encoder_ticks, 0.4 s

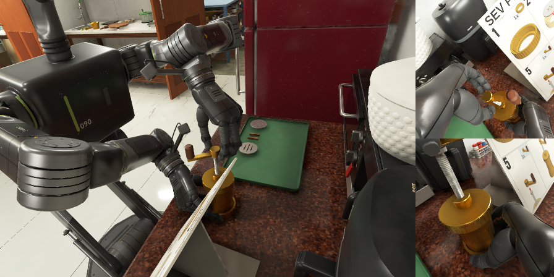R joints 100 8 -120 115 -145 100 15, 490 -7 15, 66 36 -65, 48 -88 0, 47, tips 15 4 124, 15 87 125, 6 45 62, -10 43 56, -22 42 51. L joints 108 27 -84 105 72 -78 69, 495 1 185, -3 -10 -99, -97 25 0, 31, tips 15 -24 124, 24 -70 125, 6 -70 125, -10 -40 65, -21 -39 58. Torso joints 234. Base. Camera 736 -359 513, -48 67 -57, 85 52 -10
3183,2134,685,3354,402,3190,2217,47,15,4,124,15,87,125,6,45,62,-10,43,56,-22,42,51,3275,2351,1095,3248,2869,1159,2832,31,15,-24,124,24,-70,125,6,-70,125,-10,-40,65,-21,-39,58,234,0,0,2048

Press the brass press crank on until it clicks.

3183,2134,685,3354,402,3190,2218,31,17,15,125,16,76,125,6,45,62,-10,43,56,-21,41,51,3321,2300,1091,3201,2887,1099,2800,31,15,-24,124,24,-69,125,6,-70,125,-10,-41,65,-21,-39,60,234,0,0,2048
